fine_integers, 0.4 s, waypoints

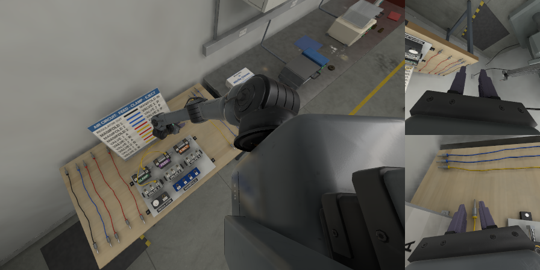R 335 -519 60, -42 -64 -64, -83 55 0, 31. L 301 276 216, 68 -1 -73, 18 97 16, 31. Base. Head -87 67. Camera 163 -58 965, 2 -39 -92, -100 -5 0
33542,-51924,6025,10978,-20389,5170,3069,30124,27644,21590,2988,23710,1037,3122,0,0,0,-15185,11732

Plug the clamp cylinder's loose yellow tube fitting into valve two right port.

33388,-52096,2019,10992,-20341,5137,3069,30110,27649,21585,2989,23713,1040,3122,8,-4,1,-15186,11732
